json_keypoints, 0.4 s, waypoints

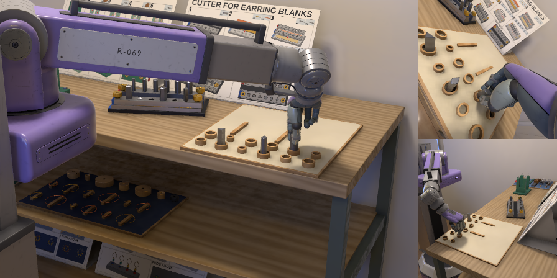R 546 -370 48, 0 0 -100, 91 42 0, 9, tips 15 36 122, 23 60 122, 7 59 123, -9 31 78, -19 32 71. Base. Camera -864 -854 626, 83 42 -37, 45 -89 1
{"arm": {"points": [545.7, -370.5, 168.5, 532.5, -376.3, 48.5, 558.8, -364.1, 48.5], "thumb": [15.4, 35.6, 122.4], "index": [23.4, 60.2, 122.2], "middle": [6.5, 58.9, 123.0], "ring": [-9.1, 31.2, 78.4], "little": [-18.6, 31.9, 70.7]}, "base": [0.0, 0.0, 0.000]}

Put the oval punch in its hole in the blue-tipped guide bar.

{"arm": {"points": [545.7, -370.5, 168.4, 536.5, -374.4, 48.4, 554.7, -366.0, 48.4], "thumb": [15.4, 44.6, 119.7], "index": [23.6, 61.0, 122.2], "middle": [5.6, 54.5, 121.5], "ring": [-8.1, 30.2, 74.4], "little": [-17.6, 31.9, 67.7]}}
